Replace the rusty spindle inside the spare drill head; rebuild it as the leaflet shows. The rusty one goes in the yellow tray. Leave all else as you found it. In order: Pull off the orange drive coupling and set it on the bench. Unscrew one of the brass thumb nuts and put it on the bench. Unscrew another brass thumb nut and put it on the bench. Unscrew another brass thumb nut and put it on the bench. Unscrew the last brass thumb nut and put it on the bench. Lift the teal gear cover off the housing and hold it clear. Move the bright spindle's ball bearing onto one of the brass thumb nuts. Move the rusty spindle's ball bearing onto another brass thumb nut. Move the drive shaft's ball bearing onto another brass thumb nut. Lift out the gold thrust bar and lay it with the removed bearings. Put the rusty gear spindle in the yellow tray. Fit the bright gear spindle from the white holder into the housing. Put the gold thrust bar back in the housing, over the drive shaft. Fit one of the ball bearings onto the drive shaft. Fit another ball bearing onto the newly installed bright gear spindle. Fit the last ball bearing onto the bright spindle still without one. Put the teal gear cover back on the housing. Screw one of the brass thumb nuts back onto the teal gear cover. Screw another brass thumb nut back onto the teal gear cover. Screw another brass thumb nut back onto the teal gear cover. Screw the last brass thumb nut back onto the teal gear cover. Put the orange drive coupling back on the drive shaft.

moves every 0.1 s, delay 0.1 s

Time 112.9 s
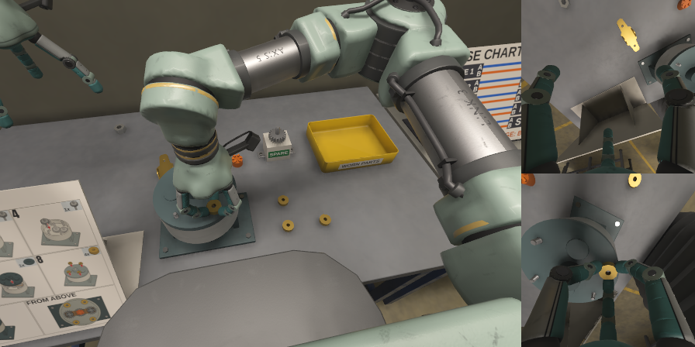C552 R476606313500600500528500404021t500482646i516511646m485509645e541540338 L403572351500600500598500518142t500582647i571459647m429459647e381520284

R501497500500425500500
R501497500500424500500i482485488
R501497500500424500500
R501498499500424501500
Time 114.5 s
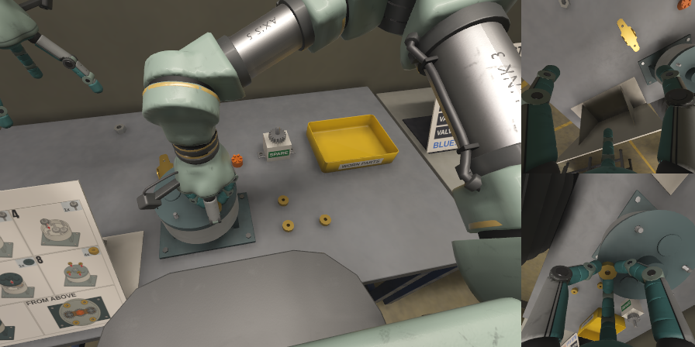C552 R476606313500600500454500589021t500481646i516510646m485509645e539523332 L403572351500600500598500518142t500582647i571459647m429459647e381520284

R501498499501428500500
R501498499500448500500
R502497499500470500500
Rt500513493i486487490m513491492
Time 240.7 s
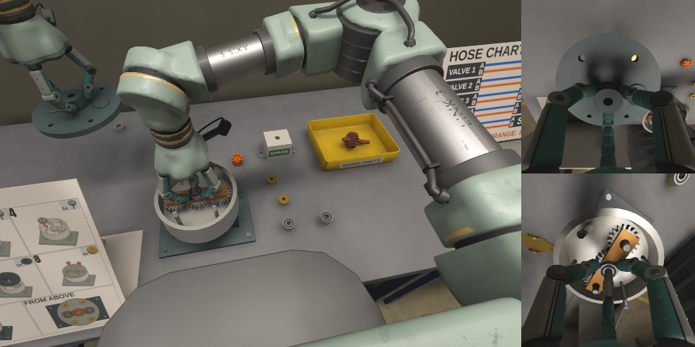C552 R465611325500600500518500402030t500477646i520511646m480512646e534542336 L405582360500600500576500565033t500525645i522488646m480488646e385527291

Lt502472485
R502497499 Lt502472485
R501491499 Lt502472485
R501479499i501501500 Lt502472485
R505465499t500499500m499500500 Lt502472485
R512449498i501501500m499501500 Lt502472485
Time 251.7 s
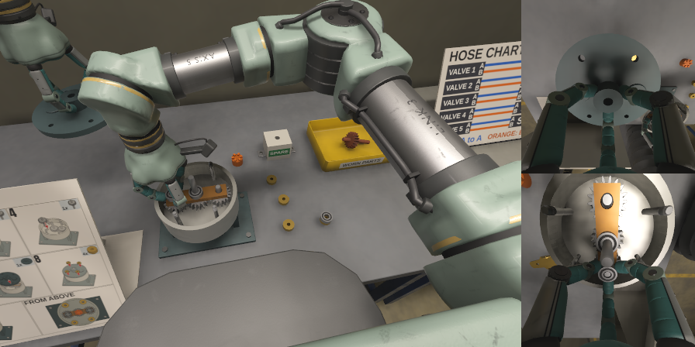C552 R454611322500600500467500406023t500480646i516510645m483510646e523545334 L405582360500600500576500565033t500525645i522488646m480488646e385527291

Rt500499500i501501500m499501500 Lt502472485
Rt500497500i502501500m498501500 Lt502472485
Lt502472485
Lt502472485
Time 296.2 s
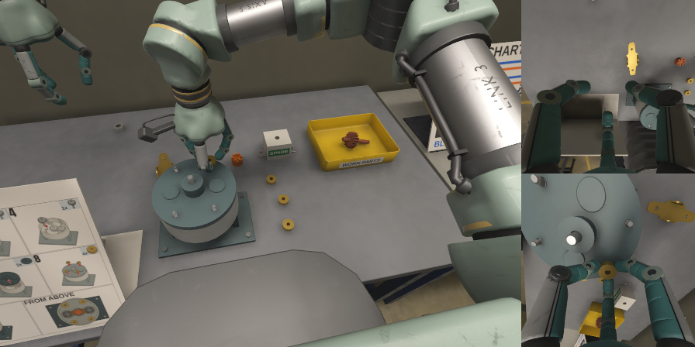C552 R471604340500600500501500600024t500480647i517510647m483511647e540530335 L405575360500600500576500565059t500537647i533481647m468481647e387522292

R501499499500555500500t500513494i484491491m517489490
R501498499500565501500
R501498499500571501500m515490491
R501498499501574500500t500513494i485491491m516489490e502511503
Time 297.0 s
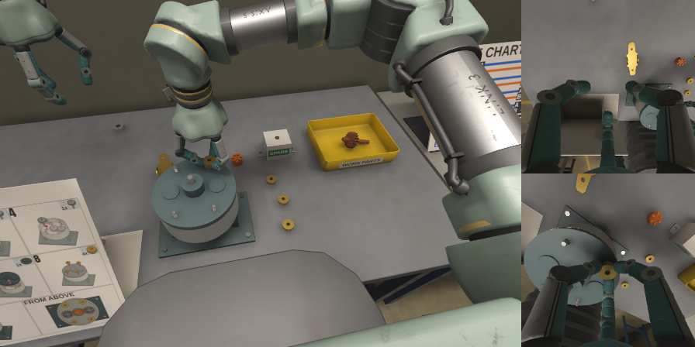C552 R471605340500600499600500508020t500481646i515509646m485510646e541535336 L405575360500600500576500565059t500537647i533481647m468481647e387522291

R500498499501575500500m521485486
R500498499501576500500
R501498500500576500500e500516503
R501498500500576500500
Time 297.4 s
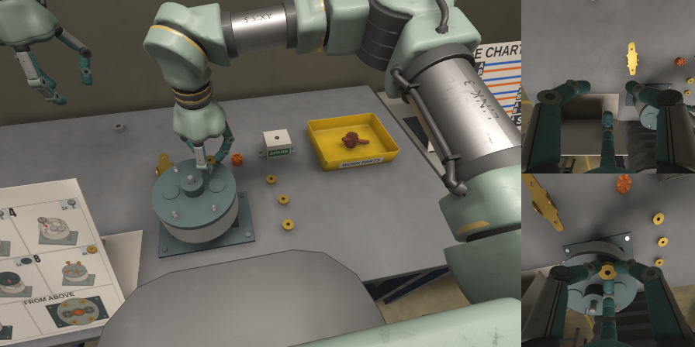C552 R471605340500600500573500431020t500481645i515509646m485510646e541539337 L405575360500600500576500565059t500537647i533481647m468481647e387522292

R501498500500575500500
R501498500501575500500
R501498500501575500500
R501498500501575500500
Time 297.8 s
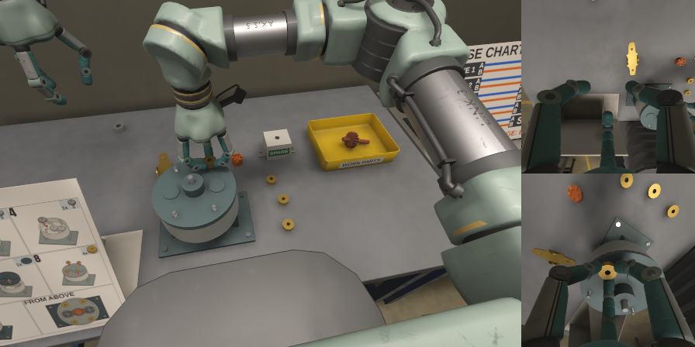C552 R471605340500600500499500400020t500481645i515509646m485510646e541543338 L405575360500600500576500565059t500537647i533481647m468481647e387522292

R501498500500575500500
R501498500500576500500
R502498500500576500500
R502498500500576500500m520484486e498520501
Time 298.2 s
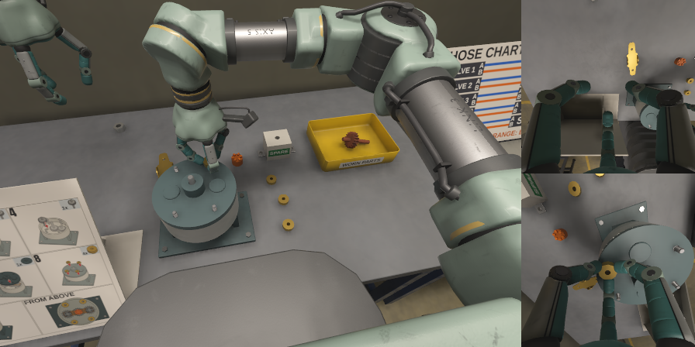C552 R471605340500600500425500434020t500481645i515509646m485510646e541548338 L405575360500600500576500565059t500537647i533481647m468481647e387522292

R502498500500575500500
R502498500500575500500
R502498500500575500500
R502498499500572500500e495523499
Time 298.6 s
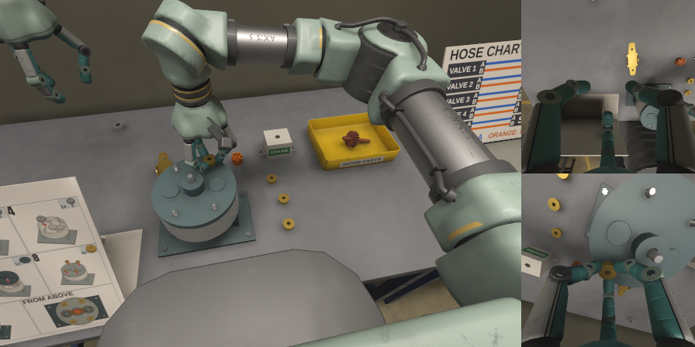C552 R471604340500600500401500510020t500481645i515509646m485510646e541554339 L405574360500600500576500565059t500537647i533481647m468481647e388522292

R502498499500553500500
hold
hold
hold
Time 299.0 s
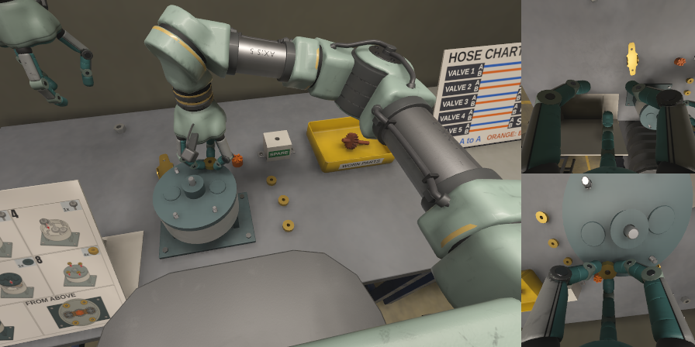C552 R471606340500600500415500553020t500481645i515509646m485510646e540560338 L405576360500600500576500565059t500537647i533481647m468481647e387523291

hold
Ri480486487m519483486
R502498499500498500500t500509496i490493494m510491494
R502498499500496500500t500501500i499500500m501500500
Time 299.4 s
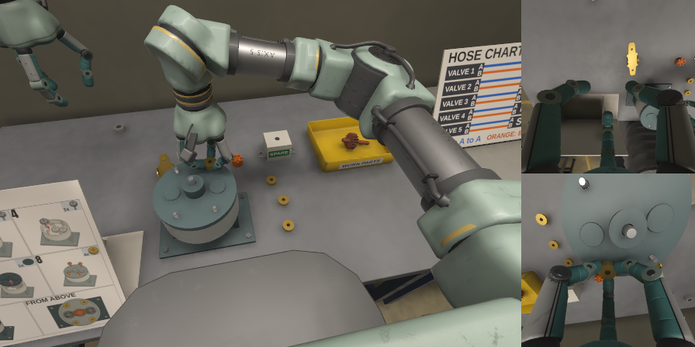C552 R471606340500600500416500554021t500481646i515509646m485509646e540560338 L405576360500600500576500565059t500537647i533481647m468481647e387523291

R502498499500488500500t500499500i501501500m499501500
R502498499501478500500t500498500i502501500m498501500
R502498499501463500500t500497499i502501499m498501499
R501499499500448500500t500497500
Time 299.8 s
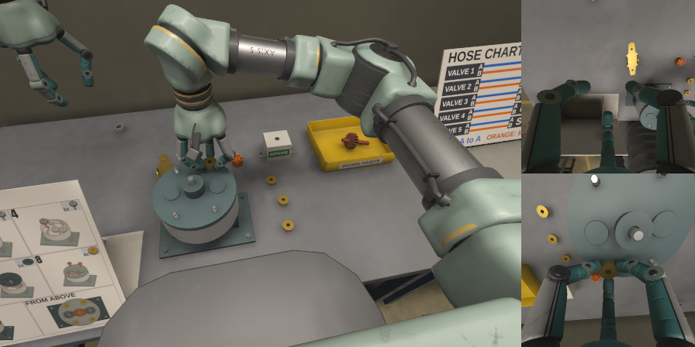C552 R471606340500600500407500536027t500478646i518512646m483511646e541558338 L405576360500600500576500565059t500537647i533481647m468481647e387523292

R501498498500437500500t500499500i501499500
R501499499500432500500i501499500
R501498499500430500500i502500500m498501500
R501499499500429500500t500499501m497501501
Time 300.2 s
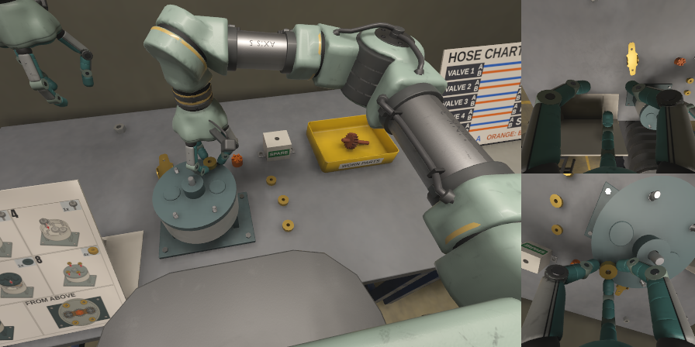C552 R471606340500600500406500466029t500477646i519511646m481512646e541553339 L405576360500600500576500565059t500537647i533481647m468481647e387523292

R501498499500429500500t500498501i502501501
R502499499500429500500
R502498499500429500500e501489499
R502498499500429500500
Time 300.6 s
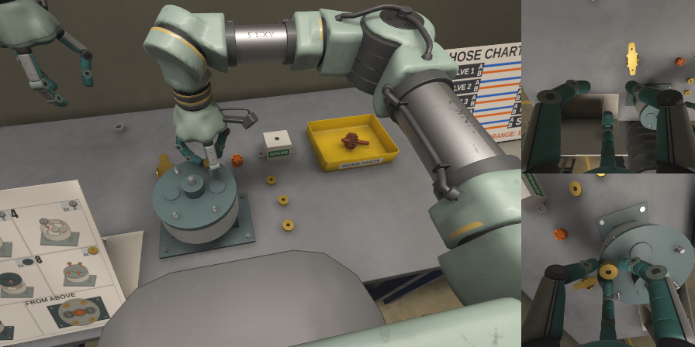C552 R471606340500600500458500409033t500475647i521512647m479512646e542547338 L405576360500600500576500565059t500537647i533481647m468481647e387523292

R501498499500429500500
R501498499500428500500
R501498499500428500500
R501499499500428500500
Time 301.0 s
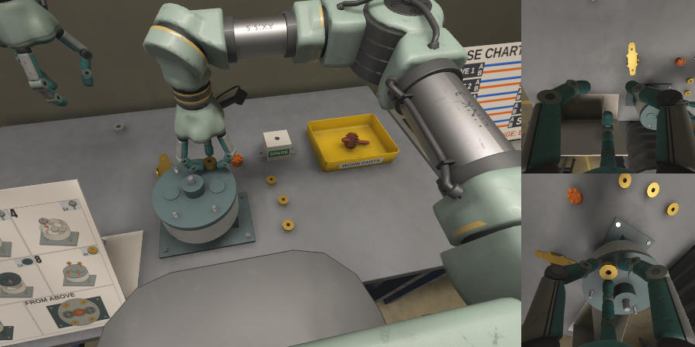C552 R471605340500600500535500406033t500475647i522512647m479512646e541542338 L405576360500600500576500565059t500537647i533481647m468481647e387523292

R501499499500429500500m499500500
R501499499500429500500
R501498499500429500500
R501498499500429500500
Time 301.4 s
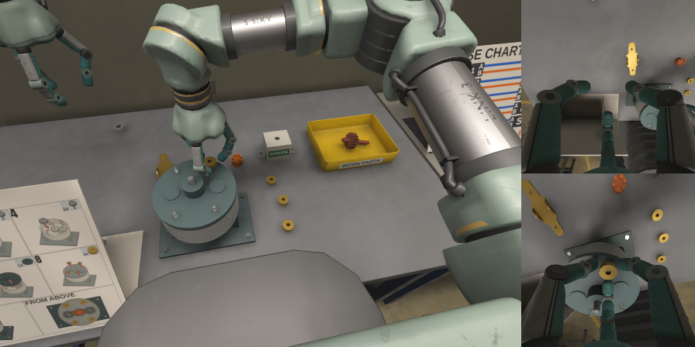C552 R471605340501600500591500459034t500475647i522512647m478512646e541538337 L405576360500600500576500565059t500537647i533481647m468481647e387523292

R501498499500429500500
R502499499500428500500
R502499499499428500500
R502498499499428500500
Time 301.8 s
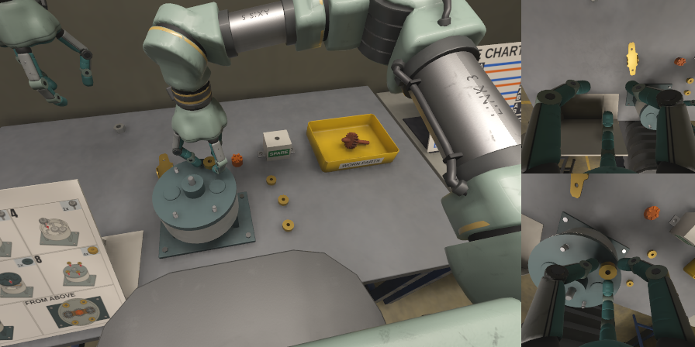C552 R471605340500600500593499536034t500475647i522512647m478512646e540534336 L405576360500600500576500565059t500537647i533481647m468481647e387523292

R501498499500429500500e499496498
R501498499500429501500
R501499499500429500500
R501498499500429500500
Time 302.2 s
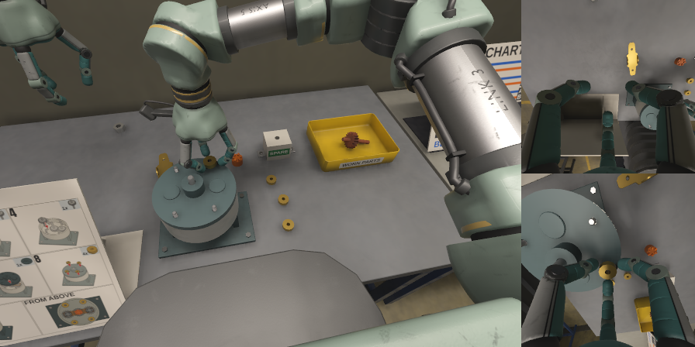C552 R471604340500600500540500591034t500475647i522512647m478512646e540531335 L405575360500600500576500565059t500537647i533481647m468481647e387522292

R501499499500440500500
R501499499500461500500
hold
hold
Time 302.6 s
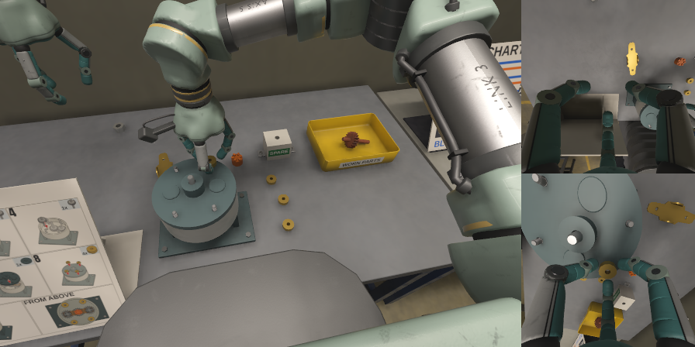C552 R471604340500600500489500599034t500475647i522512647m478512646e540530335 L405575360500600500576500565059t500537647i533481647m468481647e387522292

hold
hold
R502499499500501500500t500504500i496498500m503498500
R502499499500503500500t500505500i495497500m504498500
R502499499500508500500t500505500i495497500m504498500
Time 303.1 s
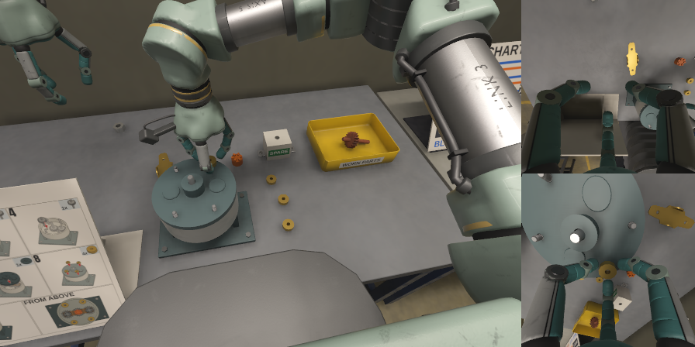C552 R471604340500600500488500599030t500477647i520511647m479512647e540530335 L405575360500600500576500565059t500537647i533481647m468481647e387522292

R501499499500514500500t500504500i496498500m504498500
R501499499500527501500t500504498i495497497m504498498
R501499499500540501500t500511495i486492492m513493493
R501499499500555500500t500516491i479488487m519489488
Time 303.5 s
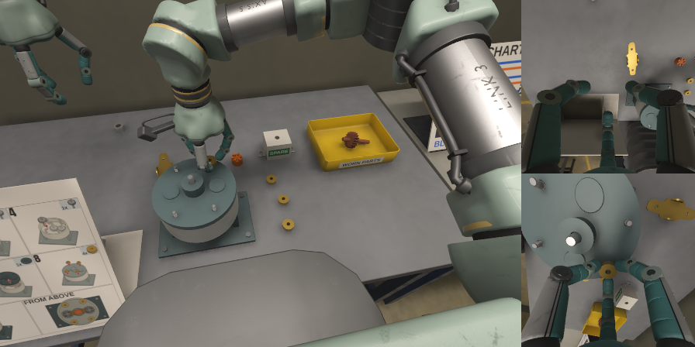C552 R471604340500600500507500600023t500480647i517509647m483510646e540531335 L405575360500600500576500565059t500537647i533481647m468481647e387522292

R501498499500565500500t500513494i484491491m515491492
R501498500500571500500i484491491
R501498500501574500500t500513494i483490490m515492492
R501498500501575500500t500515493i481489488m518491490e501512503
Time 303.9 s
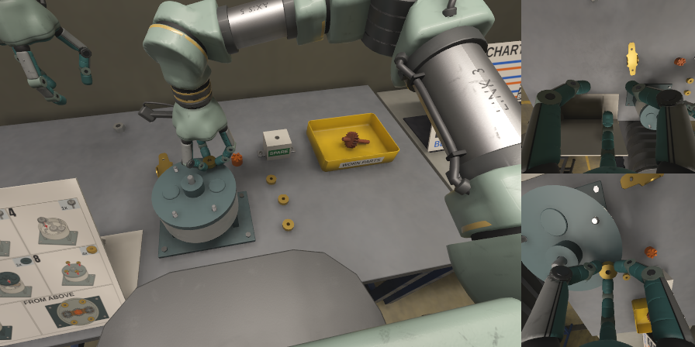C552 R471605340500600500570500572021t500481646i516509646m484509645e540533336 L405575360500600500576500565059t500537647i533481647m468481647e387522292

R501498500500576500500t500517491i479488486m520489488
R501498500500575500500i478487486m521489487
R501498500500575500500t500517491
R501498499501575500500
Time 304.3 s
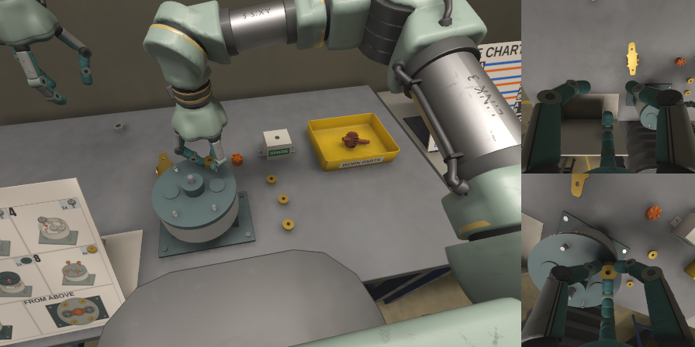C552 R471605340500600499600500497021t500482646i515509646m484509645e541536337 L405575360500600500576500565059t500537647i533481647m468481647e387522292

R501498499501576500500
R502498499500576500500
R502498499500575500500
R502498499500575500500e500517503
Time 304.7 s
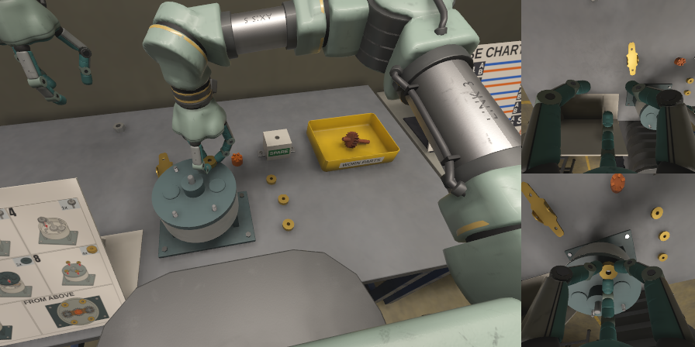C552 R471605340500600500565500424021t500482645i516509646m484509645e541540337 L405575360500600500576500565059t500537647i533481647m468481647e387522292

R502498499500575500500t500515493i480488488m519490490
R502498499500576500500t500513494i482489490m516491491
R501498499500576500500t500511495i484490491m514492493
R501498499500576500500i484491491
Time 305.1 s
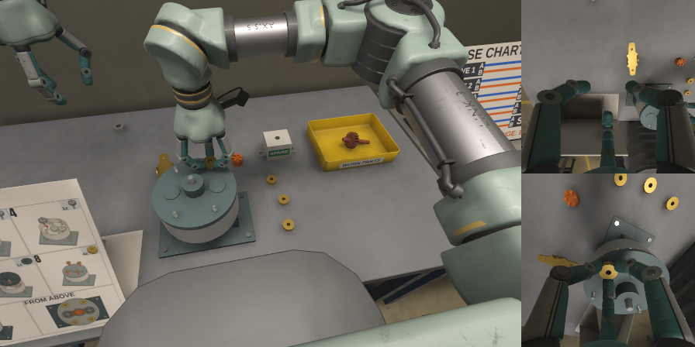C552 R471605340500600500488500401021t500482646i517509646m484510645e542545338 L405575360500600500576500565059t500537647i533481647m468481647e387522291

R501498499500575500500i483492491m513491493
R501498499501575500500t500513494i480494490m513487492
R501498499500575500500t500514493i477497489m513483490
R500498499500575500500t500515492i474498487m514479488
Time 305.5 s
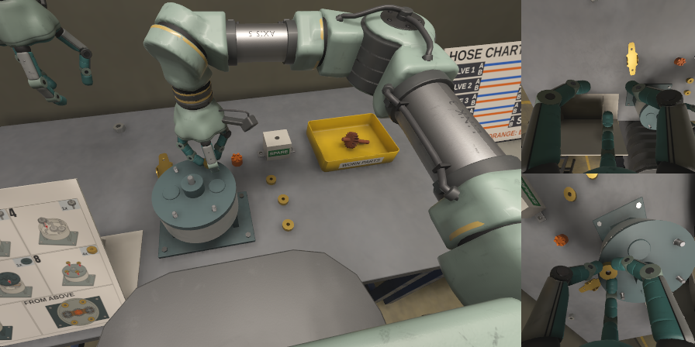C552 R471605340500600500419500442020t500483645i518502645m488515645e541550339 L405575360500600500576500565059t500537647i533481647m468481647e387523292

R501499499500479500500i473500487m512478488
Ri473502487m510475488
Ri472504487m509474488
hold
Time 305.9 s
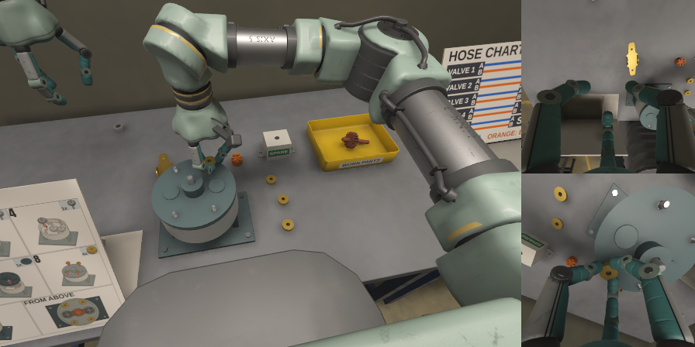C552 R471605339500600500412500453020t500482645i516503645m486513645e541549338 L405575360500600500576500565059t500537647i533481647m468481647e387523292

Ri476501488
Rt500508497i489498495m510490495
Rt500499500i501499500m502501500
Rt500498500i502500500m501502500
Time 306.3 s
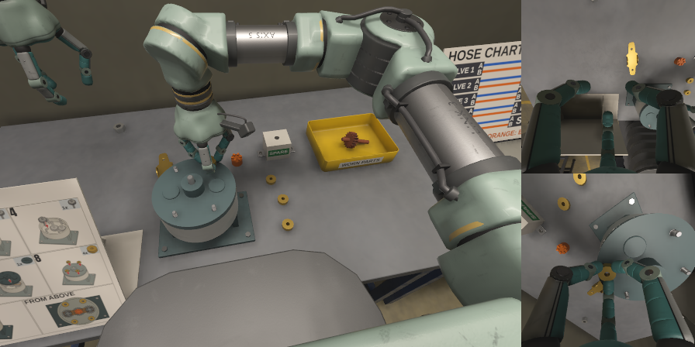C552 R471605340500600500421500438020t500482646i515506645m483512646e541549339 L405575360500600500576500565059t500537647i533481647m468481647e387523292

Rt500497500i502501500m499501500
Rt500497500i502501500m497501500
Rt500495500i504504500m495501500
Ri504507500
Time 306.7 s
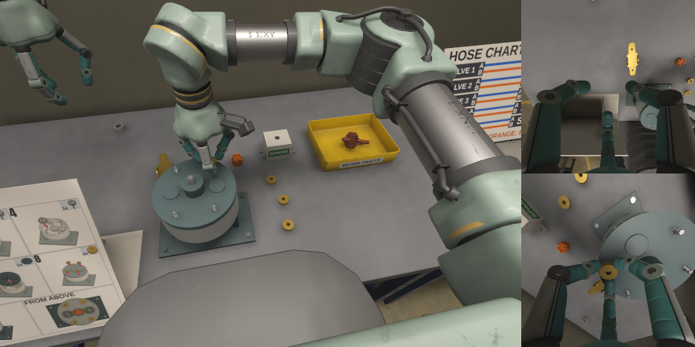C552 R471605340500600500421500438028t500478646i520506646m482514646e541549338 L405575360500600500576500565059t500537647i533481647m468481647e387523292

Rt500497500i504507500
Rt500498501i502504501m498500501
hold
R501498499
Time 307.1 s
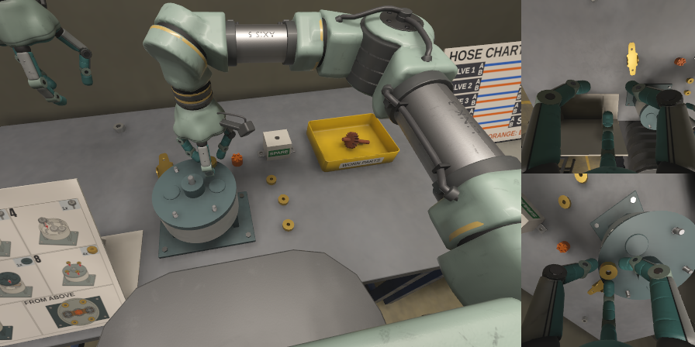C552 R471605340500600500422500438037t500474646i524513646m478514646e541549338 L405575360500600500576500565059t500537647i533481647m468481647e387523292

R501497499i499500500
R501491499m500499500
R502481499
R507470497
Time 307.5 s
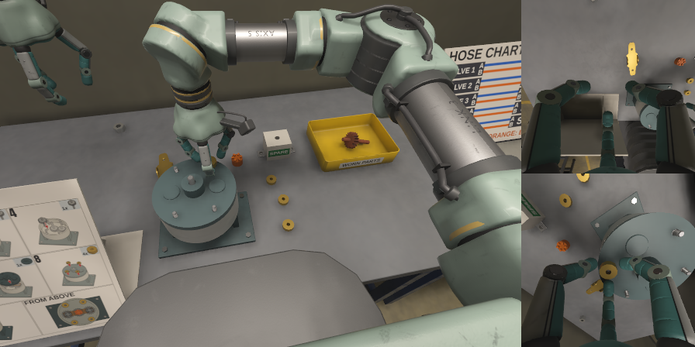C552 R471604340500600500424500436037t500474647i523514647m477514647e541547338 L405575360500600500576500565059t500537647i533481647m468481647e387523291

R518464495
R531467491500493500500
R544478488500480500500
R552489485500463500500
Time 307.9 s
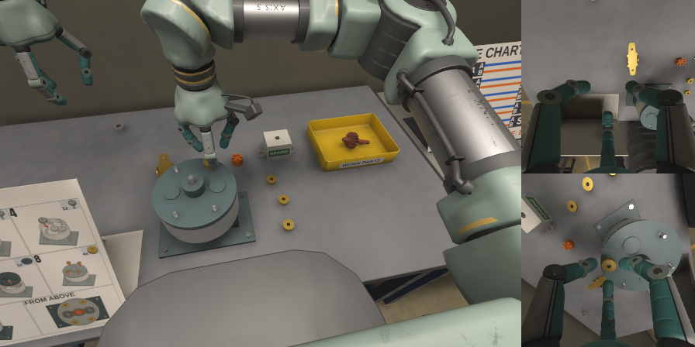C552 R477594338500600500426500433037t500474647i523514647m477513647e549540338 L405575360500600500576500565059t500537647i533481647m468481647e387523292

R556497484500448500500
R556503484500437500500
R555510484500432500500e554501492
R552518485500430500500e551504490
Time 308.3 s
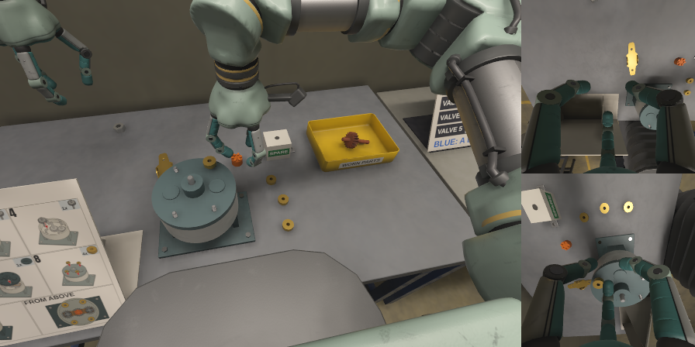C552 R494593334500600501473501404037t500474647i523514647m477513647e566537336 L405575360500600500576500565059t500537647i533481647m468481647e387523292

R548528486500429499500e546511491
R541536488500429499500e538512491
R533544490500429499500
R525549492500429500500
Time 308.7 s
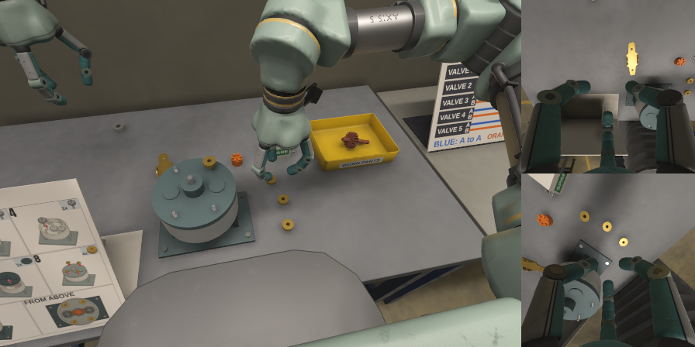C552 R509603330500600501549501413037t500474647i523514647m477513647e580541333 L405575360500600500576500565059t500537647i533481647m468481647e387523292

R519553493500429500500
R514554495500433500500
R509555496500442500500
R505552497500457500500
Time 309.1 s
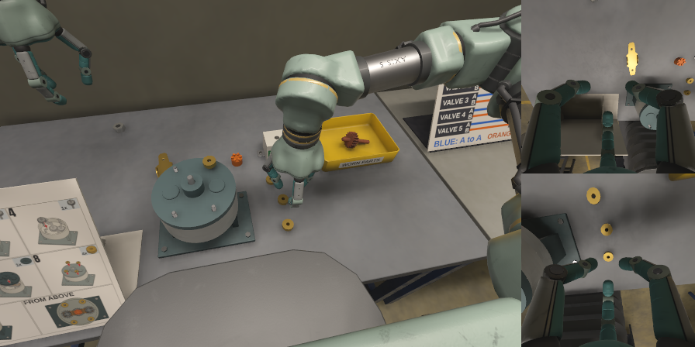C552 R515620328500600500596500471037t500474647i523514647m477513647e583547332 L405575360500600500576500565059t500537647i533481647m468481647e387522292

R503545498500475500500
R502532498
R501518498
hold
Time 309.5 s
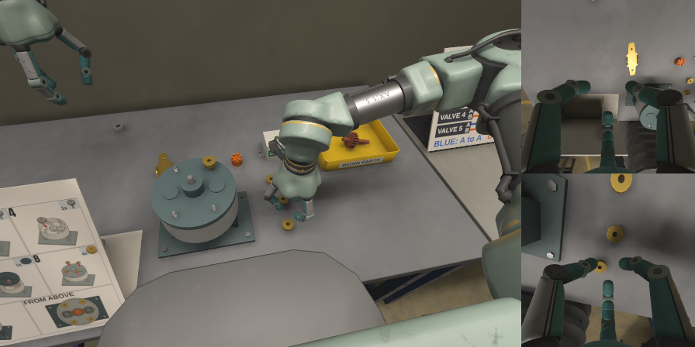C552 R516634328500600500600500500037t500474647i523514647m477513647e583554333 L405575360500600500576500565059t500537647i533481647m468481647e387522292

hold
hold
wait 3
R499499500
hold
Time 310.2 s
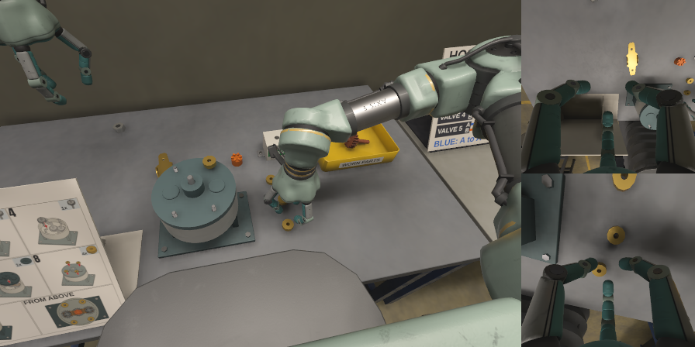C552 R515635328500600500600500500037t500474647i523514647m477513647e582555333 L405575360500600500576500565059t500537647i533481647m468481647e387522292

hold
hold
hold
R498500490501499500500
R497501483
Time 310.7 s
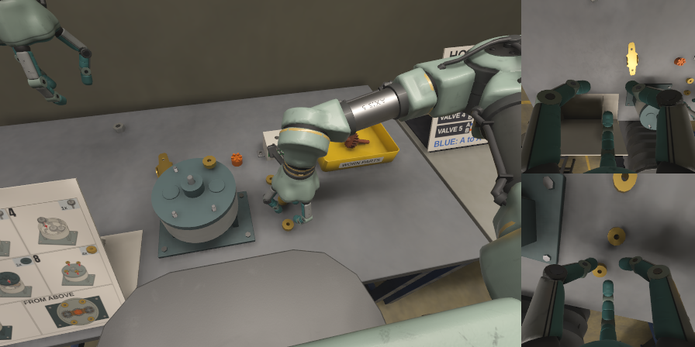C552 R515635328500600500600500500037t500474647i523514647m477513647e582555333 L405575360500600500576500565059t500537647i533481647m468481647e387522292

R496508480
R497515483
R498521489
R499522494
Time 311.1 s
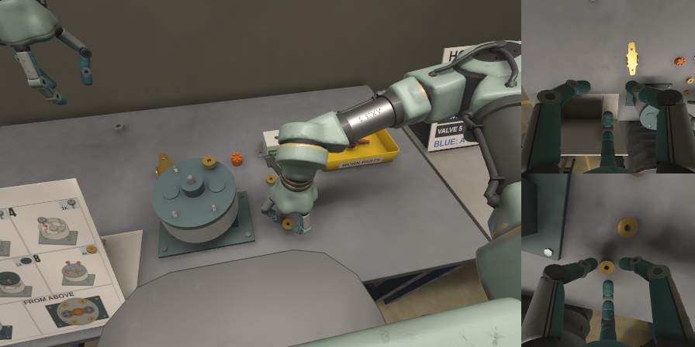C552 R514639322500600501600500501037t500474647i523514647m477513647e580558334 L405575360500600500576500565059t500537647i533481647m468481647e387522292

R500516498
hold
hold
hold
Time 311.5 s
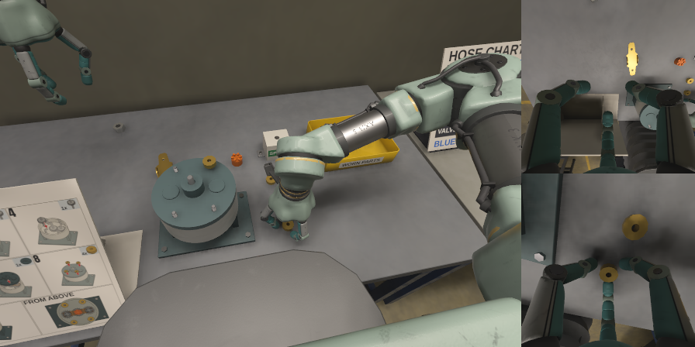C552 R514643322500600500600500501037t500474647i523514647m477513647e579561334 L405575360500600500576500565059t500537647i533481647m468481647e387522292

hold
Rt500505500i495497500m505497500
R501499499
Rt500505500i495497500m505497500
Rt500505500i495497500m505497500
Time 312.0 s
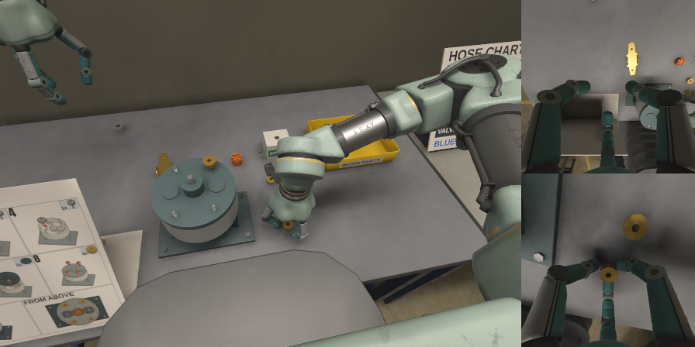C552 R514643322500600500600500501027t500479647i519511647m481511647e579561334 L405575360500600500576500565059t500537647i533481647m468481647e387522292

Rt500504499i495497498m506497498
Rt500508496i489494494m511493494
Rt500512494i484491490m517490490
Rt500512494i484491491
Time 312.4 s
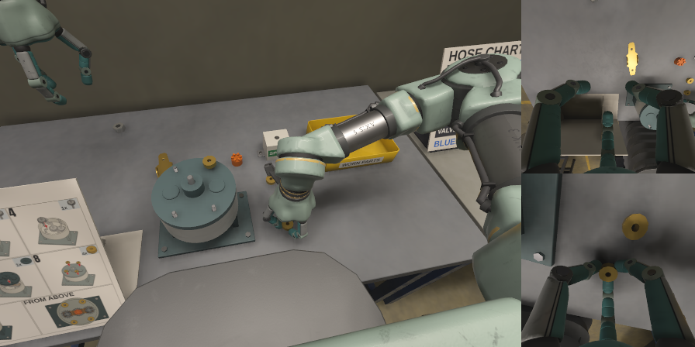C552 R514643322500600500600500501022t500481646i516509646m484509646e579561334 L405575360500600500576500565059t500537647i533481647m468481647e387522292

R500496499m516492491
R500492499t500512494
R500483499i484491491m517492491
R500474499m517491491
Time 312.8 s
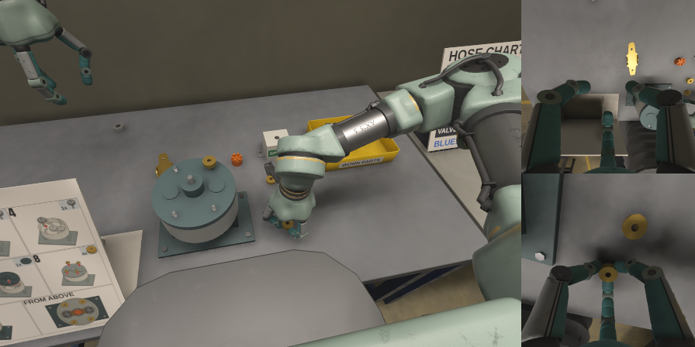C552 R514641322500600501600500501021t500482646i516509646m484509646e579560334 L405575360500600500576500565059t500537647i533481647m468481647e387522292

R500460498500494500500t500513494i483490491m517491490
R498446498500483500500i483490490
R495434497500467499500
R490427497500453499500
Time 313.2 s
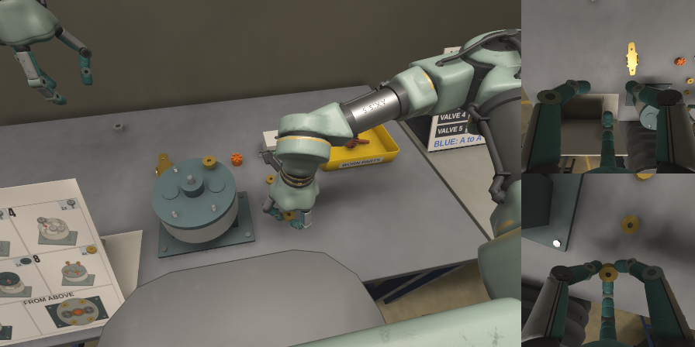C552 R513627322499600501599500516021t500482646i517509646m484509646e580549334 L405575360500600500576500565059t500537647i533481647m468481647e387522292

R483425494500443499500
R475427493500439500500
R464433490500436500500
R453443488500436500500
